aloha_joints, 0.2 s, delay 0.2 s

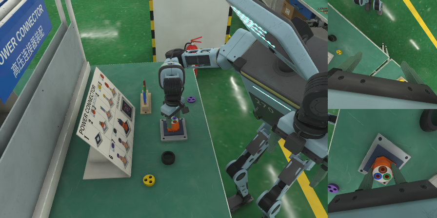R joints 80 63 -51 128 -102 102 -49, 400 -296 52, -1 0 -100, 96 29 -1, 47. L joints 153 48 -83 100 -60 115 -120, 431 256 374, 0 0 -100, 0 100 0, 110. Torso joints 368. Base. Camera 882 422 898, -39 -64 -66, -84 54 -3
[2.675, 0.837, -1.456, 1.745, -1.048, 2.014, -2.088, 1.00, 1.396, 1.093, -0.894, 2.232, -1.779, 1.785, -0.850, 0.42, 0.368, 0.000, 0.000, 0.000]

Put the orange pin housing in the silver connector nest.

[2.675, 0.836, -1.456, 1.745, -1.048, 2.014, -2.088, 1.00, 1.372, 1.093, -0.906, 2.226, -1.809, 1.761, -0.858, 0.33, 0.368, 0.000, 0.000, 0.000]
